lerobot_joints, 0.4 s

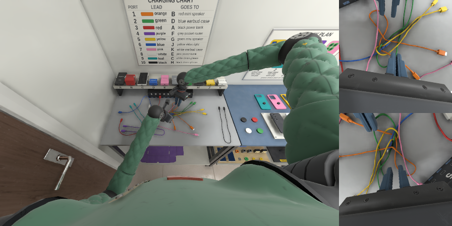R joints 88 41 -120 104 93 -56 -72, 689 -168 857, -13 16 -98, 76 65 0, 16. L joints 6 7 -35 117 19 -82 -14, 594 -102 844, 34 -48 -81, -82 -58 -1, 2. Torso joints 800. Base. Head -9 54. Camera 134 -16 1549, 57 -9 -82, -16 -99 0
{"right_j1.pos": 88.4, "right_j2.pos": 41.3, "right_j3.pos": -119.9, "right_j4.pos": 103.9, "right_j5.pos": 93.0, "right_j6.pos": -55.7, "right_j7.pos": -71.8, "right_grip.pos": 14, "left_j1.pos": 5.8, "left_j2.pos": 6.8, "left_j3.pos": -34.9, "left_j4.pos": 117.2, "left_j5.pos": 18.8, "left_j6.pos": -82.2, "left_j7.pos": -14.1, "left_grip.pos": 2, "t1.pos": 800.4, "forward.pos": 0.0, "left.pos": 0.0, "turn_left.pos": 0.0, "pan.pos": -9.4, "tilt.pos": 54.3}

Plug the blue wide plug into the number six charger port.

{"right_j1.pos": 87.2, "right_j2.pos": 38.9, "right_j3.pos": -122.2, "right_j4.pos": 104.2, "right_j5.pos": 85.9, "right_j6.pos": -53.4, "right_j7.pos": -61.6, "right_grip.pos": 14, "left_j1.pos": 5.8, "left_j2.pos": 6.8, "left_j3.pos": -35.0, "left_j4.pos": 117.1, "left_j5.pos": 18.7, "left_j6.pos": -82.1, "left_j7.pos": -14.1, "left_grip.pos": 0, "t1.pos": 801.5, "forward.pos": 0.0, "left.pos": 0.0, "turn_left.pos": 0.0, "pan.pos": -9.3, "tilt.pos": 54.3}
